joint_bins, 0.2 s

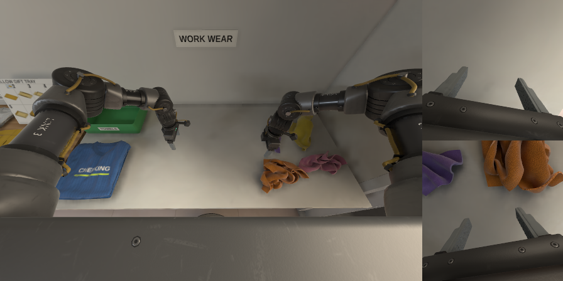R joints 89 34 -123 96 -57 -4 65, 508 -286 150, 0 0 -100, -100 7 0, 84. L joints 86 17 -123 77 -56 3 -123, 565 199 131, 0 0 -100, -100 8 0, 90. Torso joints 883. Base. Head 0 56. Camera 122 0 787, 56 0 -83, 0 -100 0

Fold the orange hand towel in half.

136 144 127 143 124 126 122 190 128 128 128 128 128 128 128 210 128 128 128 128 128 128
